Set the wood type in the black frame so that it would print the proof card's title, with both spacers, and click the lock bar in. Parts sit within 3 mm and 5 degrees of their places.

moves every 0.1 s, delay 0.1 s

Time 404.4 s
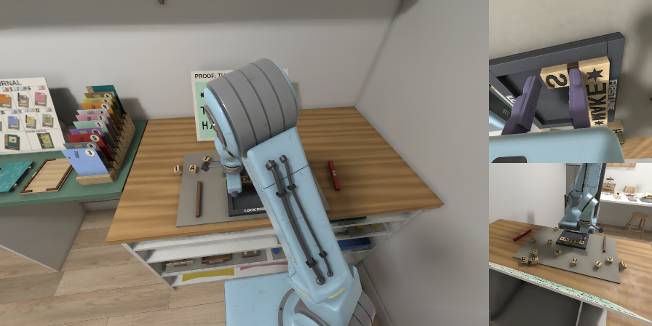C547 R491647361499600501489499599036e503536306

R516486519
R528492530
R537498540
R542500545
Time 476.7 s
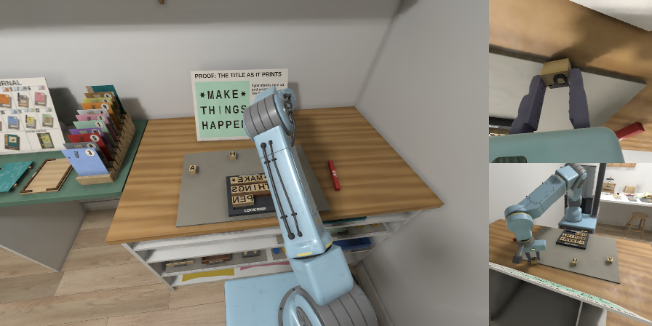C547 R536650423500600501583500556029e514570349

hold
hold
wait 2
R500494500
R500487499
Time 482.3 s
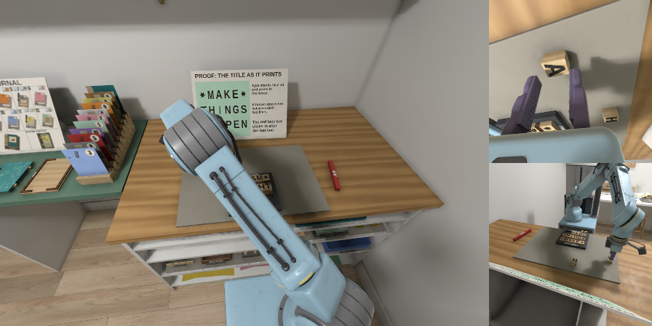C547 R449644389499600501495499600036e480561320

R501505500
R501511499
R501513499
R500511499500499500500
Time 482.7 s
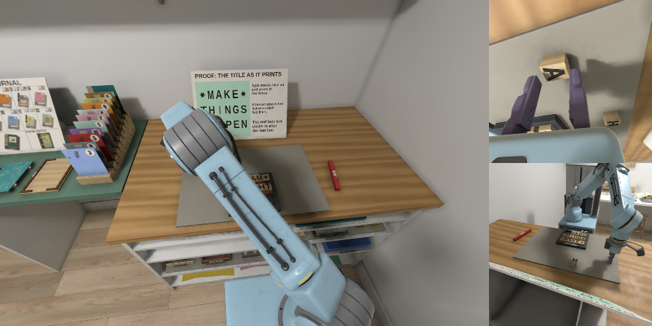C547 R450648388499600501495499600036e480562320

R500506499
R500502498
hold
hold
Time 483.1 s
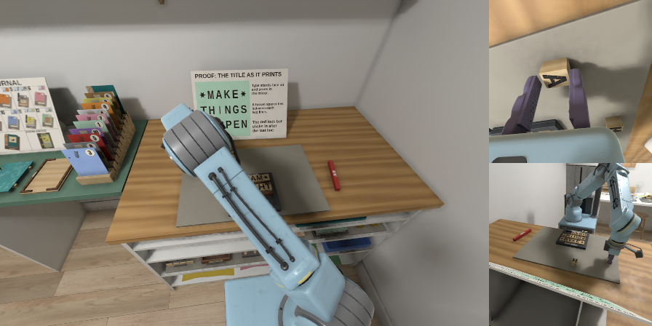C547 R450650388499600501495499600036e479563320

R500499500500500500464
hold
R500500500
hold
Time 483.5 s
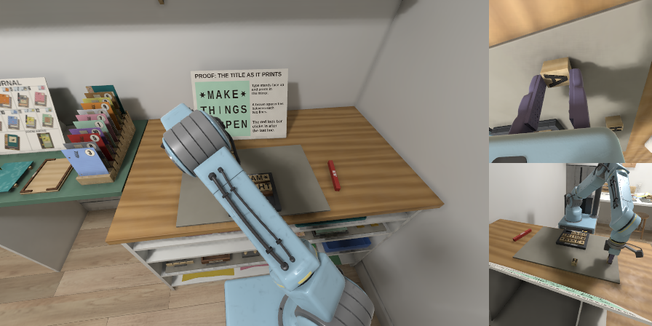C547 R450649388499600501495499600029e480563320

hold
hold
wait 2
R500494500
R501487500
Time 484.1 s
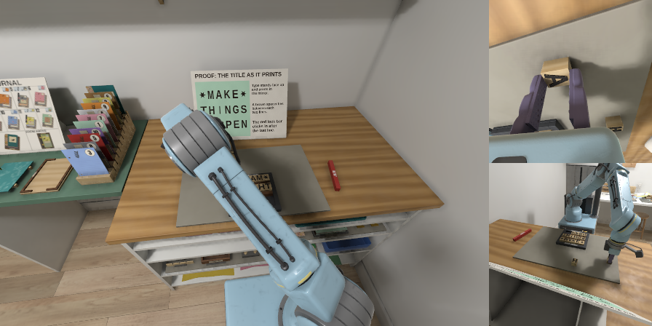C547 R450649388499600501495499600029e480562320

R504477498
R511471494
R530477485
R548489475500499500500
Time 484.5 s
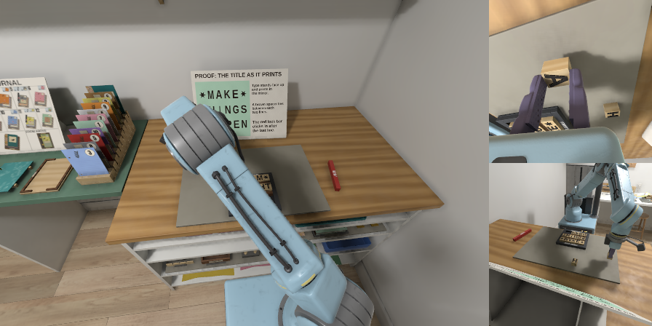C547 R454639386499600501494499600029e485553315

R556497470500498500500
R559499469499498499500
R560500469499498499500
R559500469
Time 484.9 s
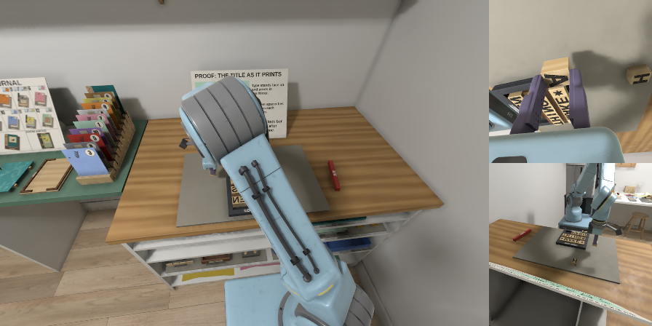C547 R479638373499600501492499600029e499538307

R559500469500499500500
R560500470500498500500
R557500471
R550502474499499499500
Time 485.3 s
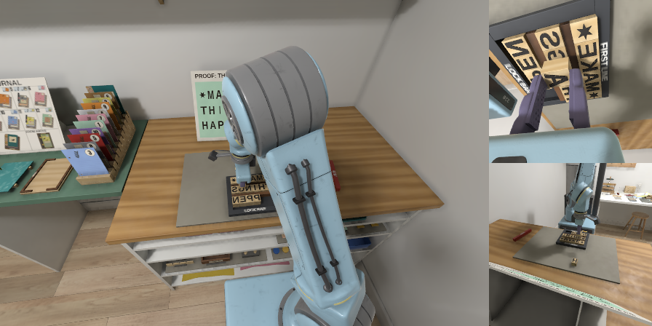C547 R505638360499600502489498599029e514529299

R534507482
R517509491
R506506497
hold
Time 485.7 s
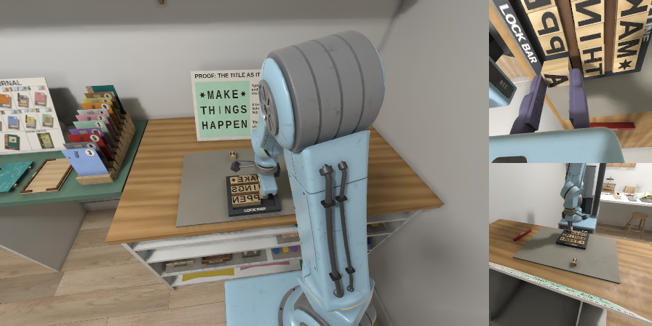C547 R518640353500600501489499599029e519527299

hold
R499506501
R499512501
R499514501
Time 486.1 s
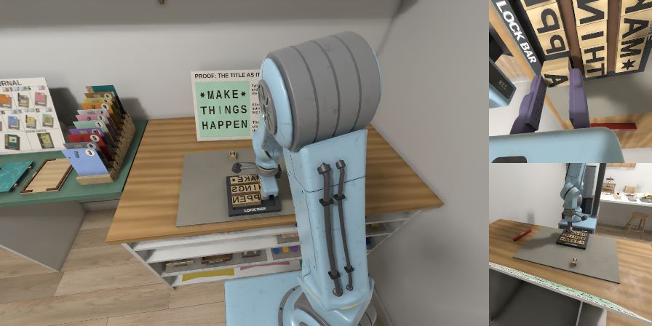C547 R517642353500600501489499599029e517528301

R498514502500499501500
R497512502
R498508502500500500500
R498504501
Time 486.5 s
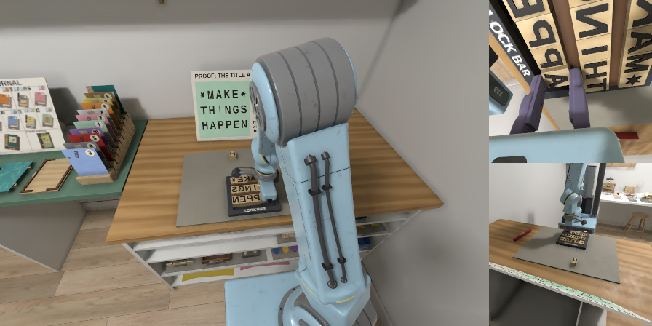C547 R517648354499600500488500599029e515531305

R498502501500500500510
R498501501500500501507
R499500501
hold
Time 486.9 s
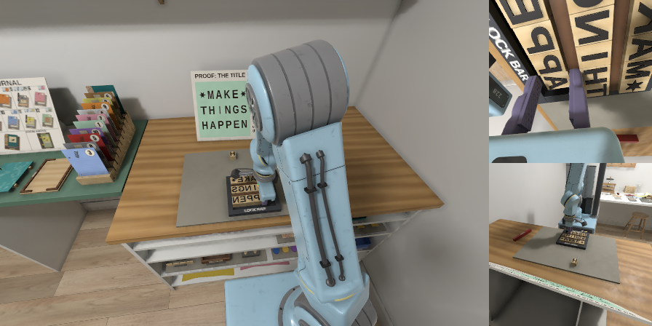C547 R516649354499600500488500599036e516531306

hold
hold
R500494501
R499488503
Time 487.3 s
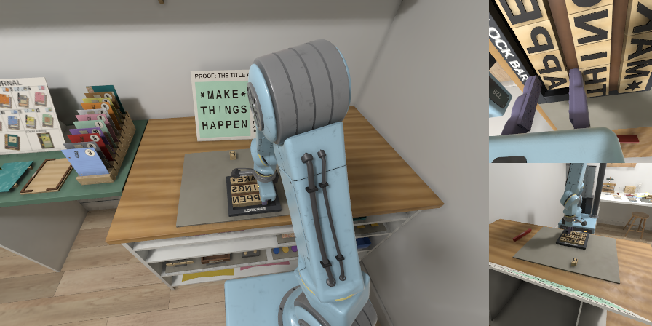C547 R516648354499600500488500599036e516531305

R495485512
R488487523
R479493539501500499500
R471502552
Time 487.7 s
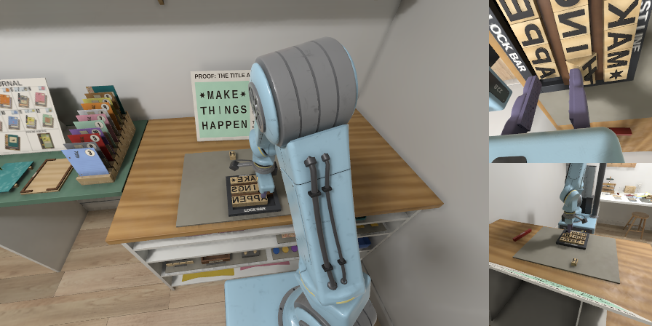C547 R513641361499600501488499599036e513532307

R471502555500501500500
R471500557
R470501556
R471501556
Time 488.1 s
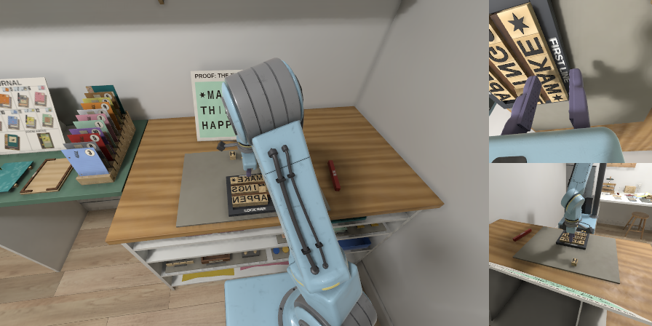C547 R500642385500600500489500599036e504545321

R474502552501501500500
R477502546
R484505531
R491507517
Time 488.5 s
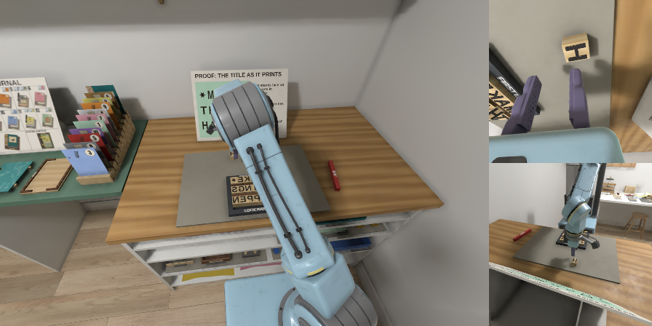C547 R489642406500600501490499599036e499558333

R497504507
hold
hold
hold
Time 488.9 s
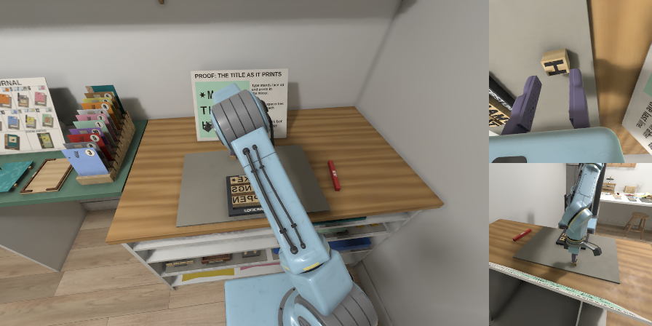C547 R488644409500600501490499599036e498560334

R499506500
R498512500
R499513500
R500511499500499500500
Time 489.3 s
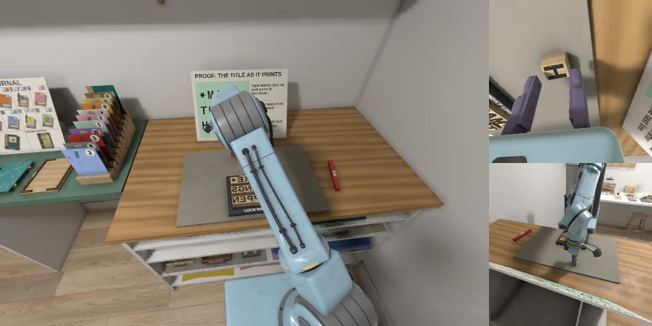C547 R487647409500600501490499599036e498562335

R500506499
R500502499
R500500499
R500500499500500500464
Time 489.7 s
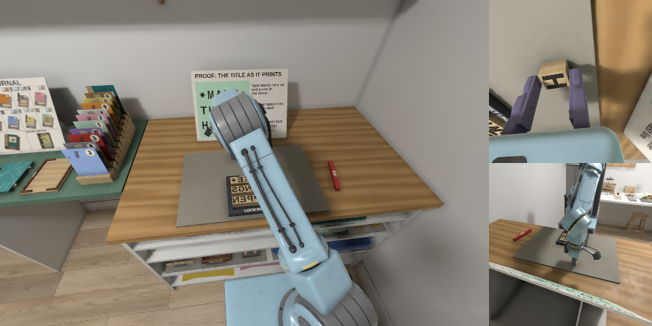C547 R487650408500600501489499599036e498562335

hold
hold
hold
hold
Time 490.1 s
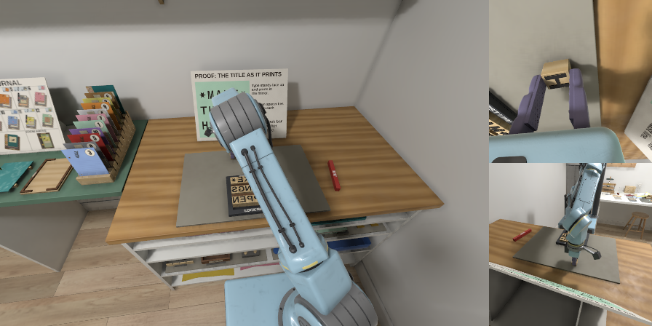C547 R487650408500600501489499599029e498562335

hold
hold
hold
R500494500
R501487500
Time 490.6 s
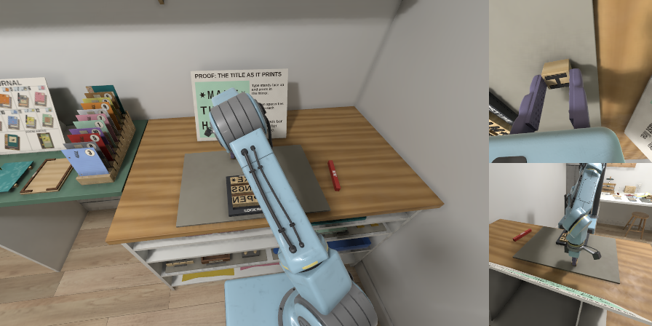C547 R488649408500600501489499599029e498561335

R503476496
R508470488
R518477471
R529490456
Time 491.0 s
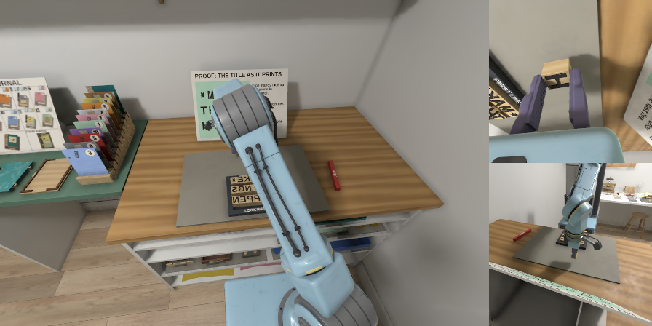C547 R492638402500600501489499599029e501552328

R535497447
R537499442
R537499441499499500500
R539500440
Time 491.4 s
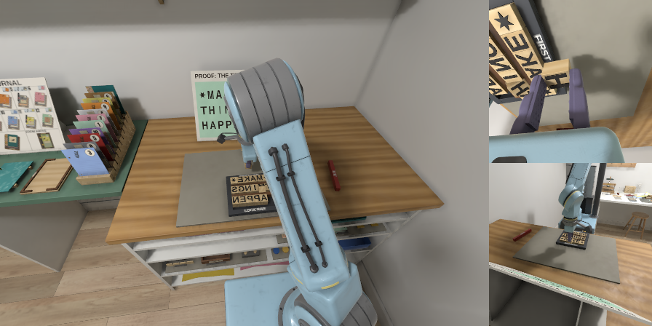C547 R508638377499600501489499599029e511536312

R538500444
R534502448
R524505462
R514509479
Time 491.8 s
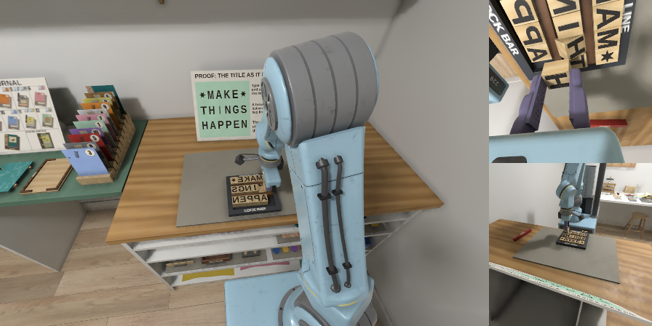C547 R522639356499600501488499599029e521527300

R506508492
hold
hold
R500503500
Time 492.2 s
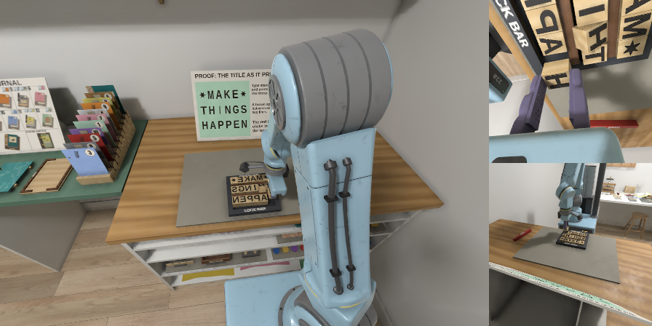C547 R524641353500600501488499599029e521527300

R500507500
R500508500
R499507500
R497505500
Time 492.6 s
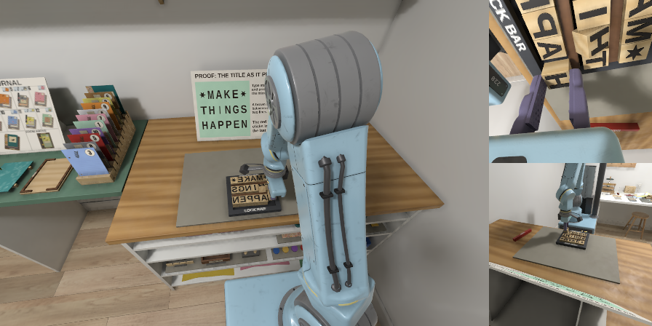C547 R523644353500600501488499599029e520528303

R496504500
R497503500
R499503500
R499505500
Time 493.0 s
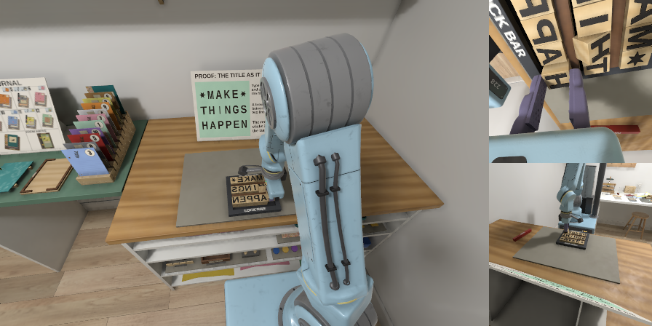C547 R522645354500600501488499599029e519529303

R499508500
R499510502
R499511504
R499511504
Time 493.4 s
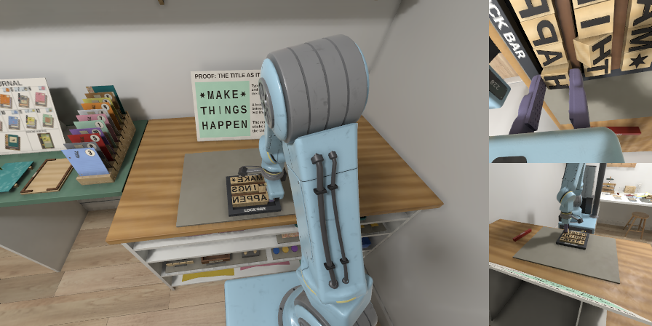C547 R522646354500600500488500599030e519530305

hold
R499508502
hold
hold
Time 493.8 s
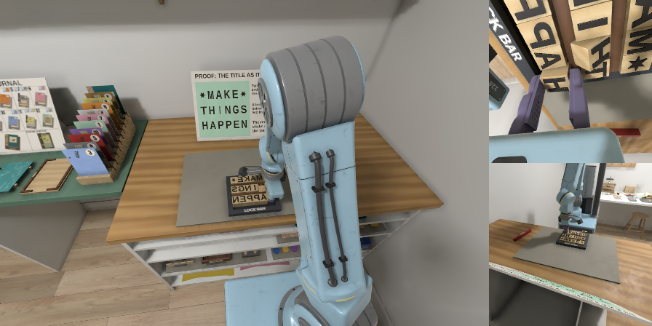C547 R522647354500600500488500599030e519530306

hold
R500505500501500500500
R500503500
R501498500
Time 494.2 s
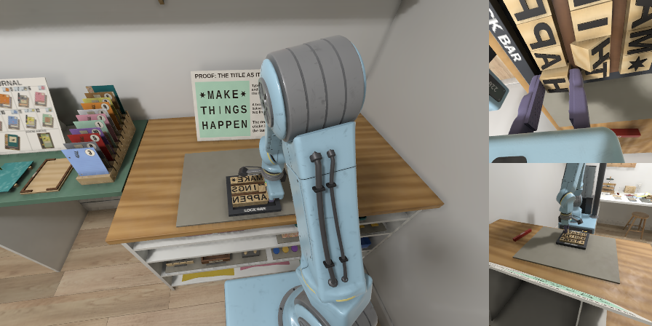C547 R523647354499600501488499599030e519530305

R501492500
R500487500
R500486500
R500489500
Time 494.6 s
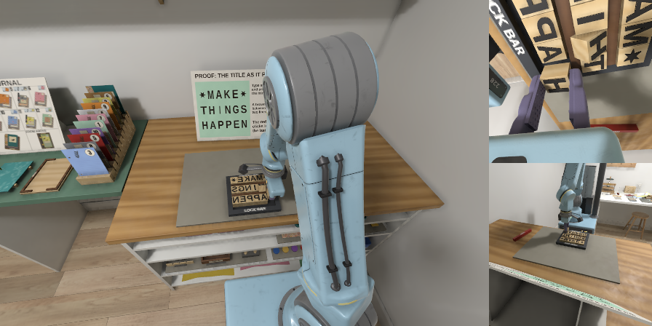C547 R523642354499600501488499599029e520528301

R500492500
R500496500
hold
hold
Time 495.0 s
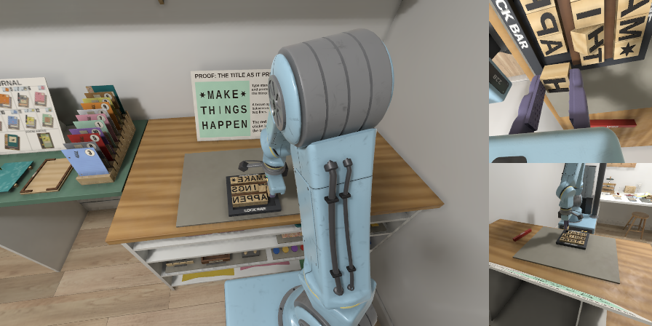C547 R523640354499600501488499599029e521527300

R500496500
R501491501
R508490501499500500500
R517494502498500499500
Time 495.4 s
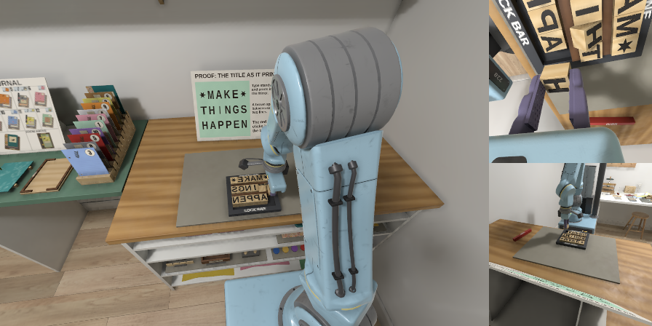C547 R524637354500600501488499599029e523526298

R531505503496501499500
R542516504495501498500
R543521505495501498500
R536521504496500499500
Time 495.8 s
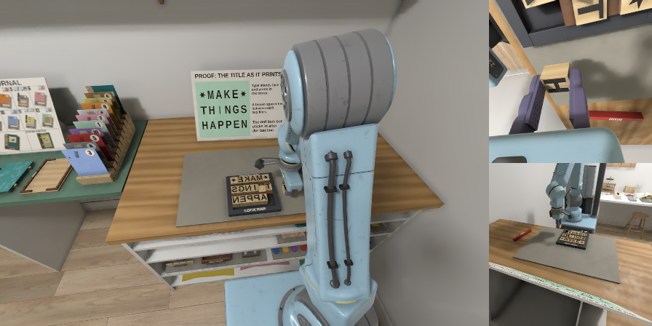C547 R540642356502600494490506599029e525529307

R522518502498500499500
R509514500
hold
R500502501
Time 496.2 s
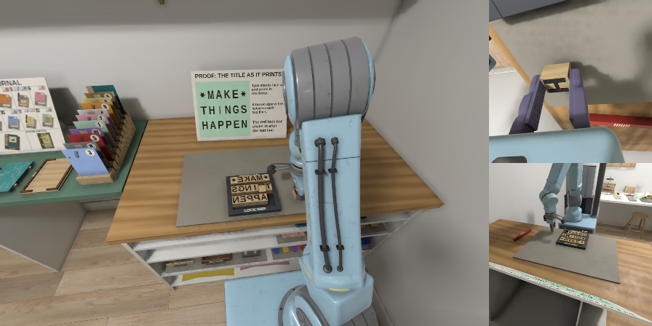C547 R546648356503600492490508599029e526532314

hold
hold
R500504500
R500508500
